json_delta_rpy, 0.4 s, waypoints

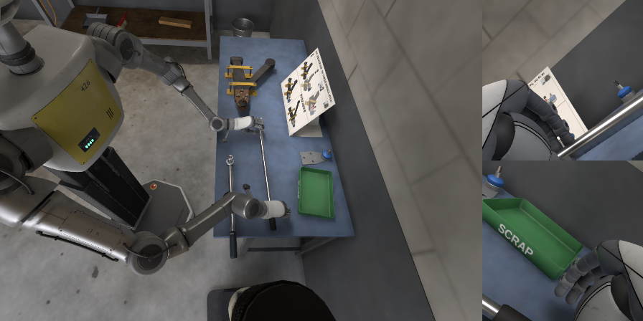R 737 50 78, 13 12 -98, 92 35 16, 47, tips 13 19 134, 25 82 136, 6 83 135, -11 83 131. L 570 463 54, 67 31 -67, -65 -20 -74, 12, tips 17 -39 134, 24 -66 134, 7 -67 134, -11 -67 131. Base. Camera 621 -293 1025, -8 49 -87, 96 28 7

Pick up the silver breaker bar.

{"right": {"position": {"x": 0.8, "y": 0.6, "z": -54.4}, "rotation": {"roll": 0.1, "pitch": -0.4, "yaw": -0.1}, "thumb": {"thumb_x": 0.3, "thumb_y": -0.3, "thumb_z": 0.1}, "index": {"index_x": 0.0, "index_y": 0.1, "index_z": 0.0}, "ring": {"ring_x": 0.0, "ring_y": -0.5, "ring_z": 0.0}}, "left": {"position": {"x": -0.6, "y": -0.9, "z": 2.3}, "rotation": {"roll": -0.1, "pitch": -0.2, "yaw": 0.1}, "grip": 0.00, "thumb": {"thumb_x": 3.0, "thumb_y": -32.3, "thumb_z": -15.1}, "index": {"index_x": -2.0, "index_y": 13.0, "index_z": -5.0}, "middle": {"middle_x": -0.3, "middle_y": 5.5, "middle_z": -2.5}, "ring": {"ring_x": 0.3, "ring_y": 5.4, "ring_z": -1.5}}, "base": {"forward": 0.0, "left": -0.2, "turn_left": 0.0}}
